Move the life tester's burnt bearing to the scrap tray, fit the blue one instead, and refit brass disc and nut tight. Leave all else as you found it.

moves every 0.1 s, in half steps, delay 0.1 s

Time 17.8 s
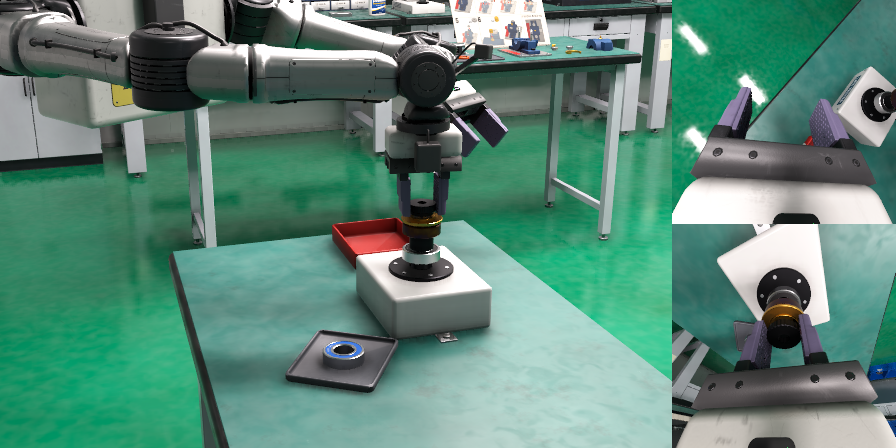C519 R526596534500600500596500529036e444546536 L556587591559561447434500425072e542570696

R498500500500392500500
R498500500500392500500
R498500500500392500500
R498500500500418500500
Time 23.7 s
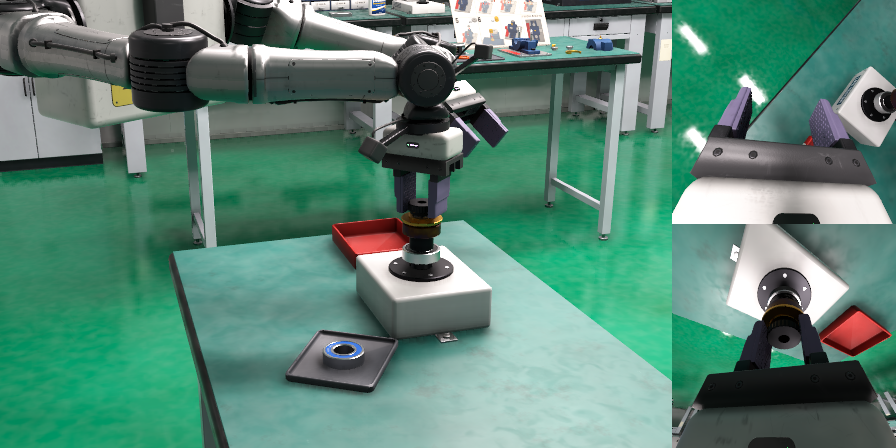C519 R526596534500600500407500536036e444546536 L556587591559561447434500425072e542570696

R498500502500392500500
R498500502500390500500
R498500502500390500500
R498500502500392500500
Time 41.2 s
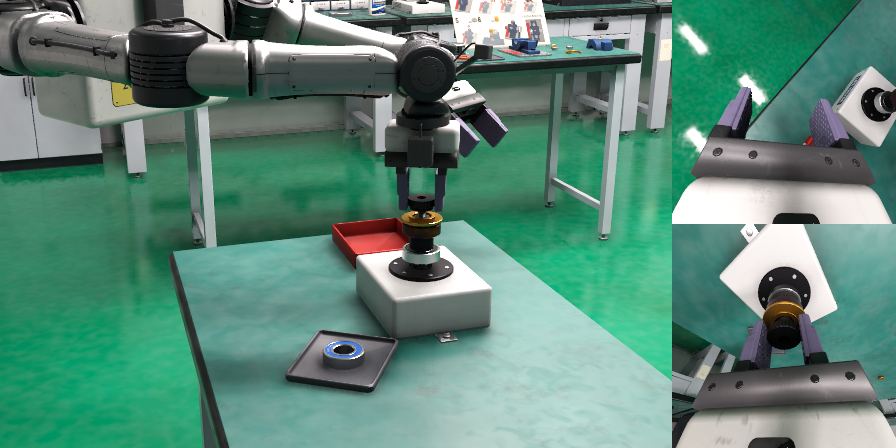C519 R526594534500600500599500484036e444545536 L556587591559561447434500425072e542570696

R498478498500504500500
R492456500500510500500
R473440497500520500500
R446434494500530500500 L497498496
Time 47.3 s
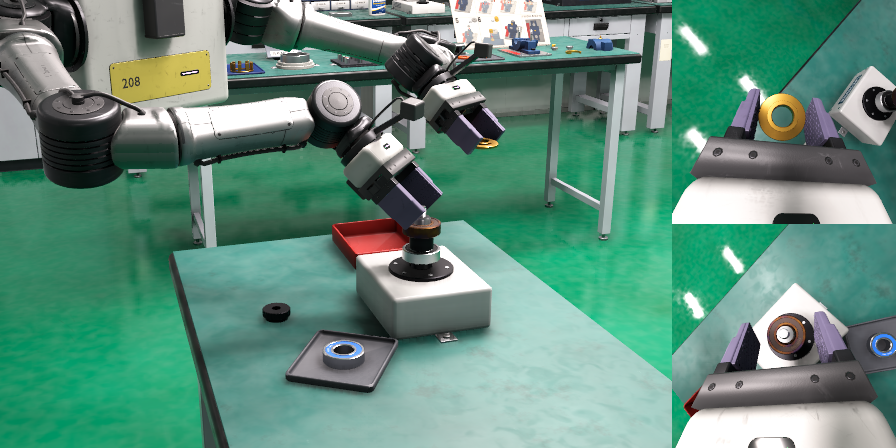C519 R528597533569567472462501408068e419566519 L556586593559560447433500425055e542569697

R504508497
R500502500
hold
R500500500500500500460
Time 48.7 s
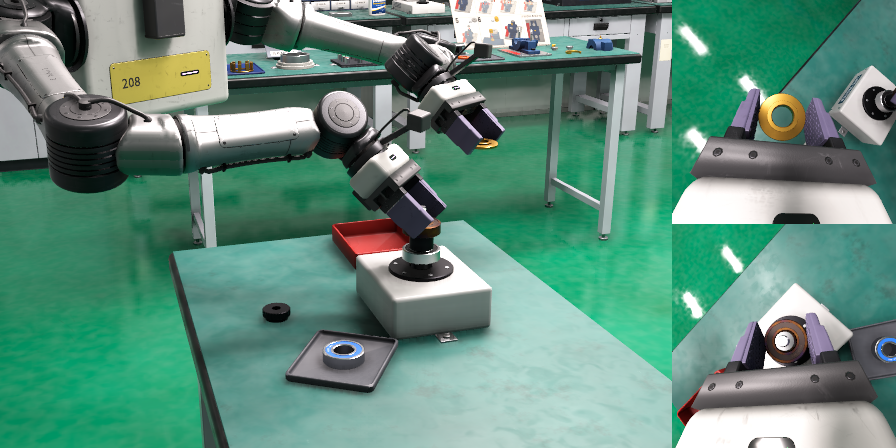C519 R529598532568567472461500408051e420566519 L556587593559560447433500425055e542569697

R500454500
R498440502e500468492
R498432509500496500500e502460491
R495442515500490502500e500464492
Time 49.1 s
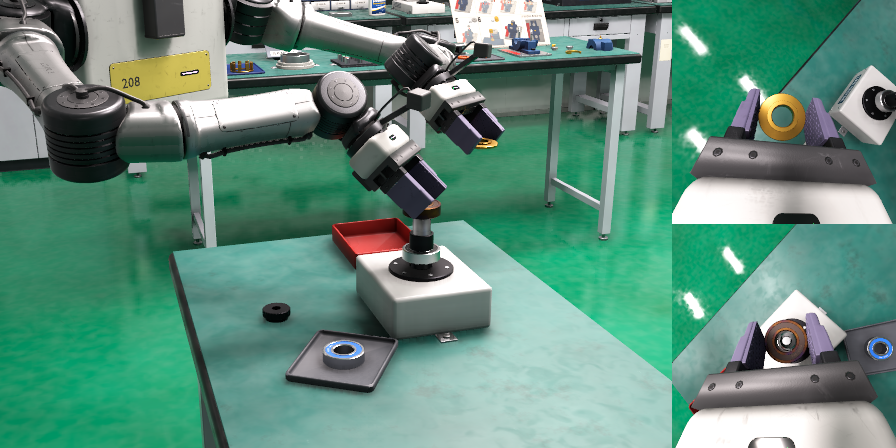C519 R528588533569567472462500408051e420560518 L556586593559560447433500426055e542569697

R490458543500484502500e501476496
R485478572500480502500e502490500
R481502591500478502500e507504505
R478522600501476504500e510514508
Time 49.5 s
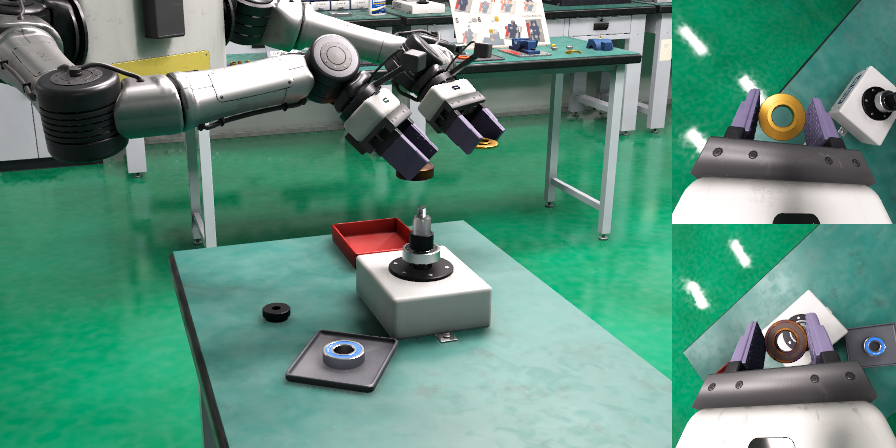C519 R526581544571568481474500403051e420557517 L556586592559560447433500425055e542569697

R479536602500474502500e510522510
R480544599500472500500e510528512
R482552595502472500500e511536516
R481556591502472500500e512542520
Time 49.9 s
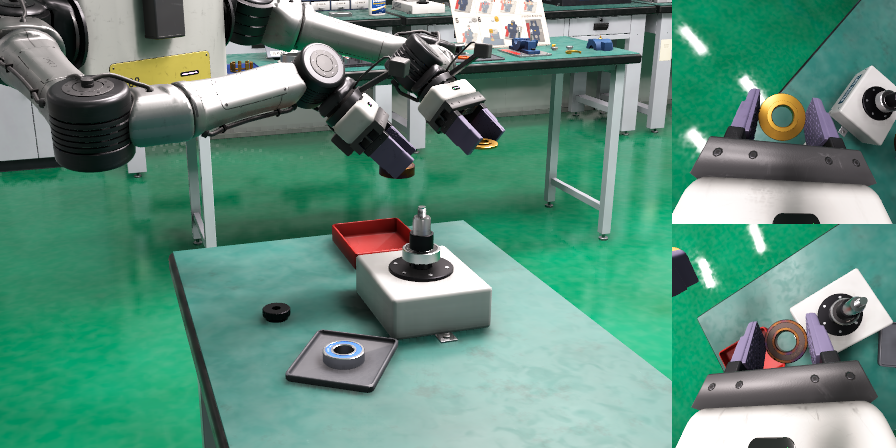C519 R521589566573569495494500400051e422563520 L556586592559560447433500425055e542569697

R480564587500474500500e510544520
R481570583500474500500e510544522
R485572570502474498500e506544521
R487574558501476496500e500546520
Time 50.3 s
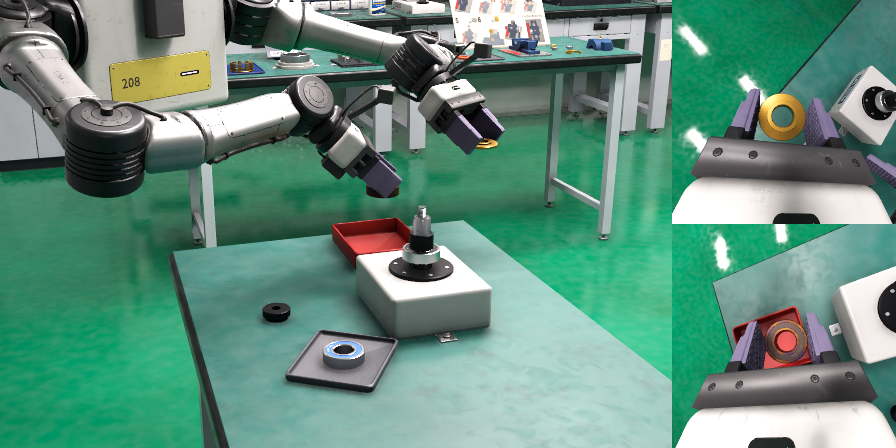C519 R517603585572568510513500401051e424573525 L556586593559560447433500425055e542569697

R491564536500482498500e497538515
R495546517500488498500e498524511
R499524504500492500500e499510504
R500508500500496500500e500502502
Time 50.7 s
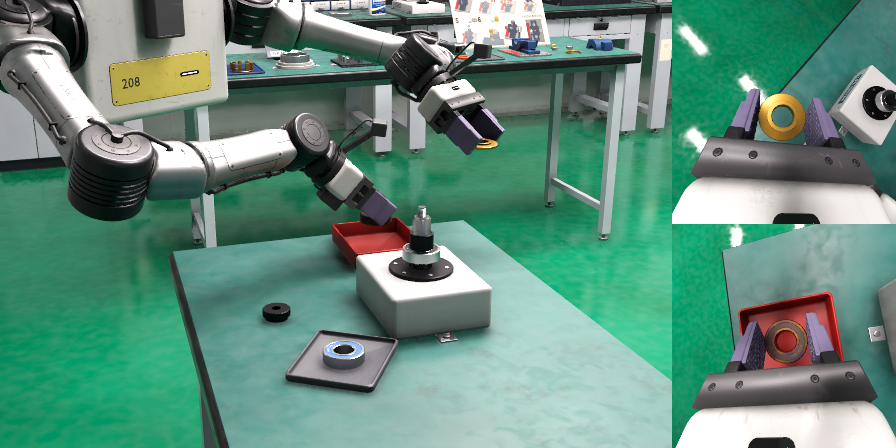C519 R515616592572567519526500403051e423579527 L556587593559560447433500425055e542569697

hold
hold
R502518500
R504536499
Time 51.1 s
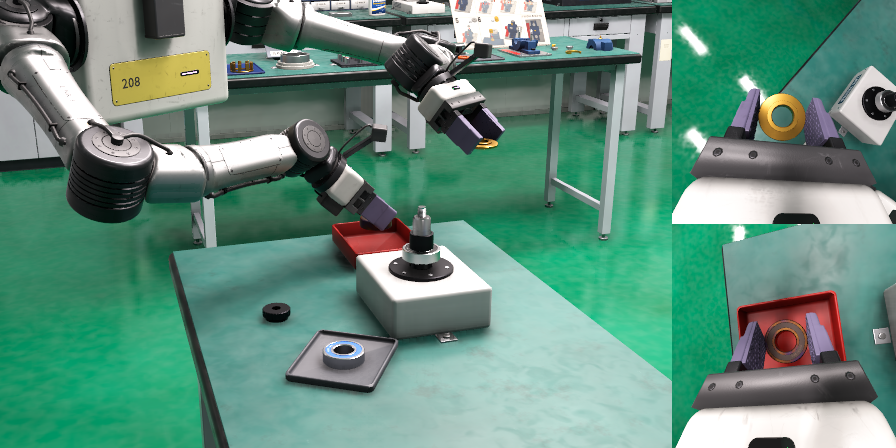C519 R515617592572567520527500404051e423580527 L556586592559560447433500425055e542569697

R502538502e498524511
R500528502e500516508
R500524500500502500500e500514508
R500520500e500512508
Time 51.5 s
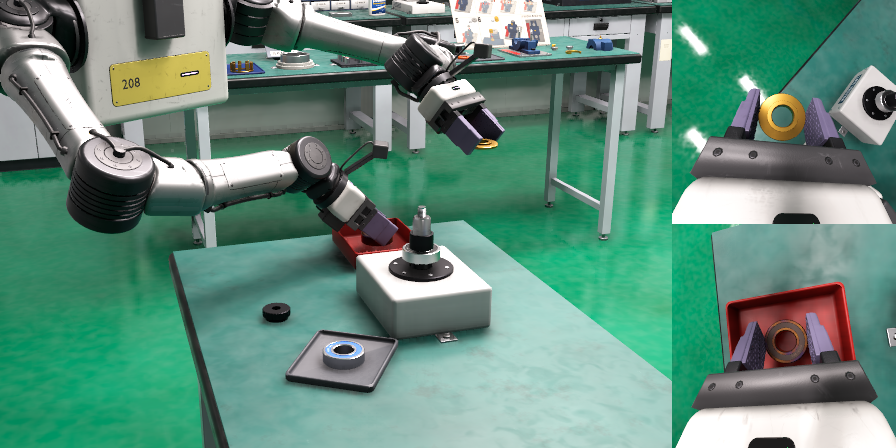C519 R516624592572567519526500404051e422584529 L556586593559560447433500425055e542569697

R500512500e499506504
Re500502502
hold
hold
R498494500
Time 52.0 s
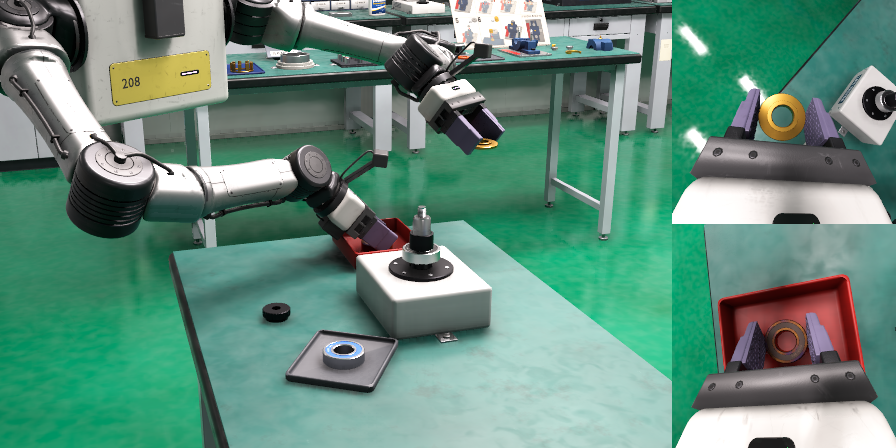C519 R516627592572567519526500403051e422585530 L556586592559560447433500425055e542569697

hold
hold
hold
R502506500500500500513
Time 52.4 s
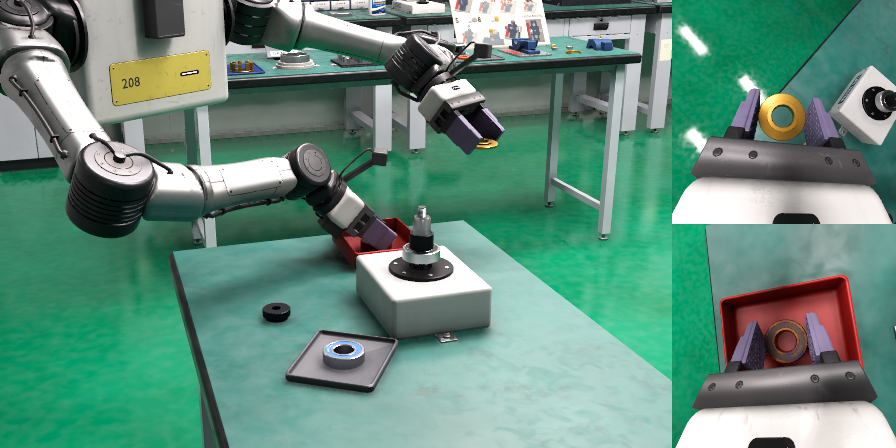C519 R516626592572567519526500403051e422585529 L556586592559560447433500425055e542569697

hold
hold
hold
hold
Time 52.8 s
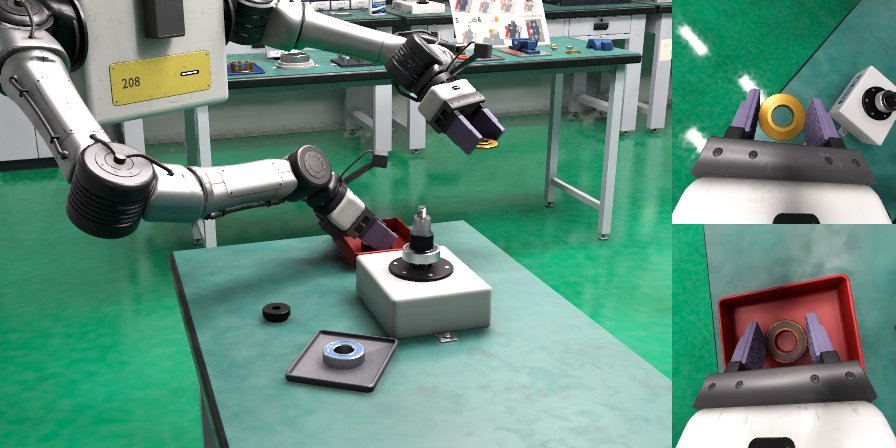C519 R516627592572567519526500403058e422585530 L556586592559560447433500425055e542569697

hold
R500498500
R502480500
R504456499
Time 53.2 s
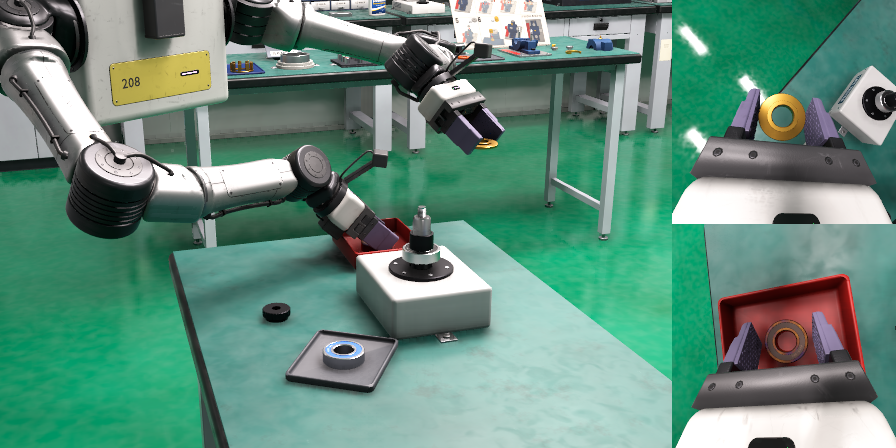C519 R516625592572567519526500403064e422584529 L556586593559560447433500425055e542569697

R500434490500504500500
R498420478500508498500e502454477
R491420455500514498500
R487428431500516500500
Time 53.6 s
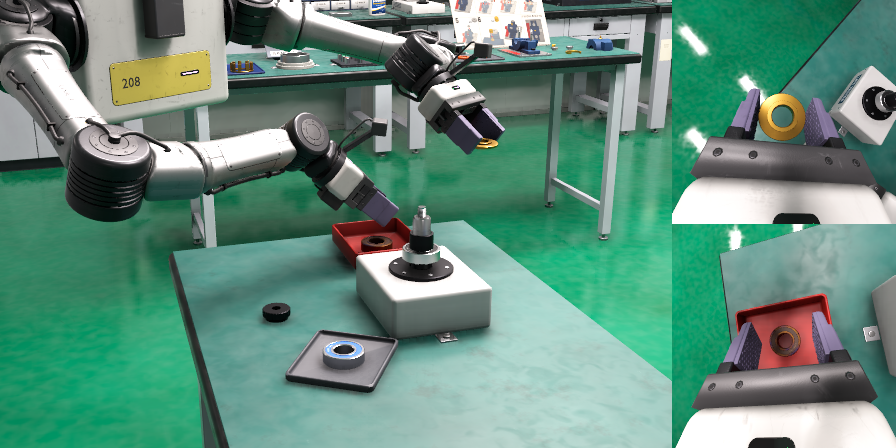C519 R515609587573566514520499402064e422576524 L556586593559560447433500426055e542569697

R483444414500516500500
R484456403500516498500e449466459
R481470402500518498500e446470462
R480476398500518498500e443476466
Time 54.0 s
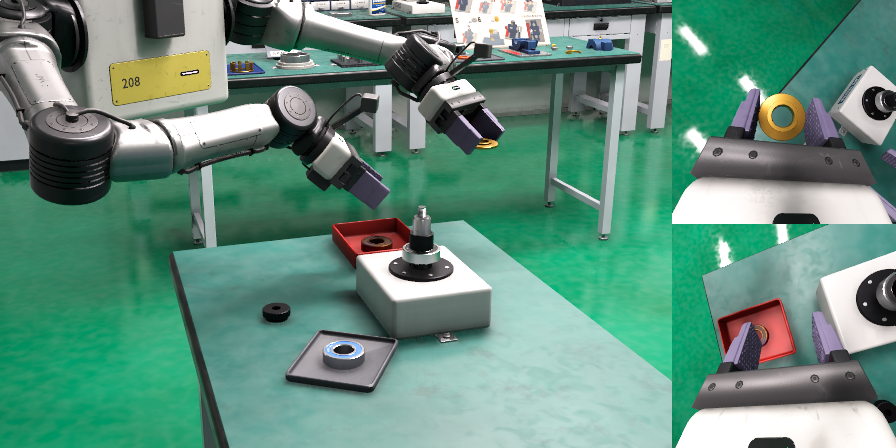C519 R511599567575566505507499400064e411568516 L556586592559560447433500426055e542569697

R480482398499516496500e441482471
R480488396499516496500e442484474
R480494394500518498500e443490478
R480498394499518496500e446492482
